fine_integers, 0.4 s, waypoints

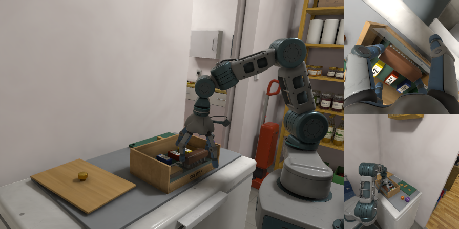R 434 1 86, 7 -7 -100, 30 95 -4, 116, tips 0 -67 157, 97 0 156, 0 68 158, -97 0 156. Base. Camera 76 836 465, 48 -84 -25, -86 -50 6
43390,68,8631,4656,30226,-832,11620,0,-6749,15746,9711,0,15615,0,6771,15753,-9701,0,15605,0,0,0

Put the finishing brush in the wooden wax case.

43345,-7,7018,4545,30234,-822,10121,0,-5363,15744,9702,0,15621,0,4493,15645,-9752,0,15558,10,0,0
